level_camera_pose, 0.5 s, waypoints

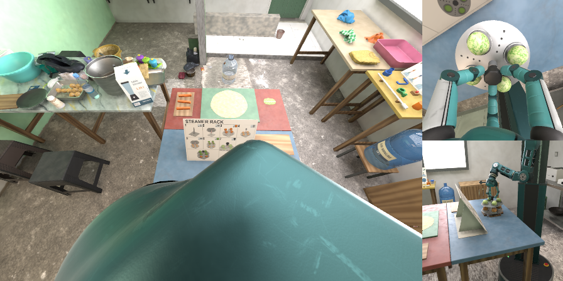R 166 765 196, 1 100 0, 55 0 -84, 35, tips 0 -26 152, 22 13 152, -22 13 152. Base. Head -52 62. Camera 914, 0 88 47, 100 0 0
R541691299501600500555500416035t500500500i500500500m500500500 B500500500 E500500

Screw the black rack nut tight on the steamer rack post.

R541691299500600500552500414015t500520492i476486487m525486486 E501500
